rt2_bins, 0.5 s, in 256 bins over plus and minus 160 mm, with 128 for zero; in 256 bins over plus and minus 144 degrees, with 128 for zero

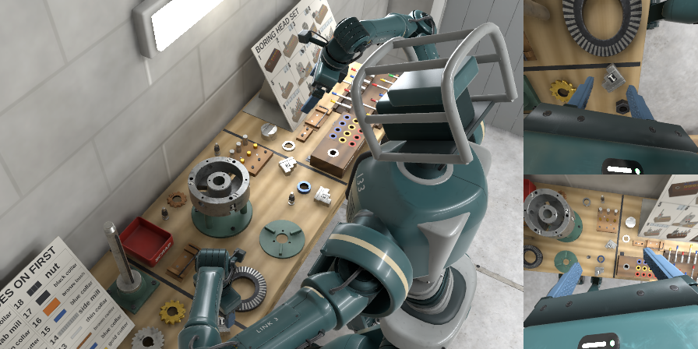R 375 -220 334, 41 1 -91, 31 -94 13, 110. L 320 286 65, 0 0 -100, -96 27 0, 59. Base. Camera -70 725 1219, 35 -55 -76, -85 -53 0

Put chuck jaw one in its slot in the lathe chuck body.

0 128 128 128 128 128 128 0 124 131 118 128 128 130 117 128 128 128
